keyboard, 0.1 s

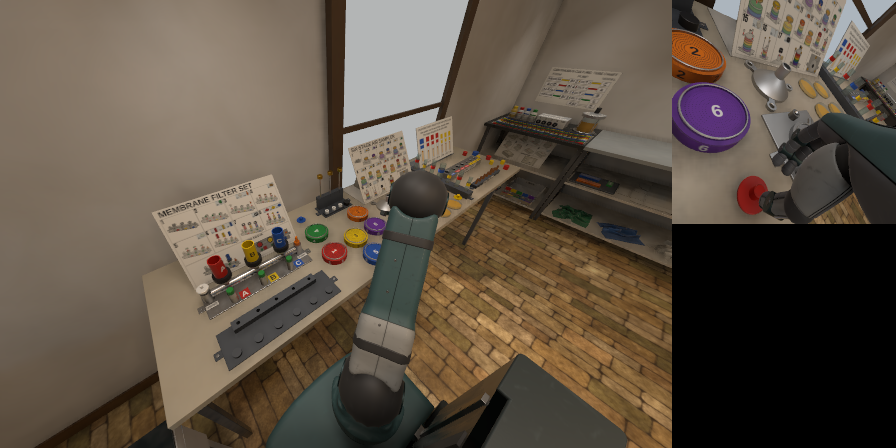R 273 643 711, 0 100 0, 36 0 93, 30, tips 15 24 124, 24 69 125, 6 69 126. Base. Head -38 41. Camera 709, 0 65 76, 100 0 0

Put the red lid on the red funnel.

> f1
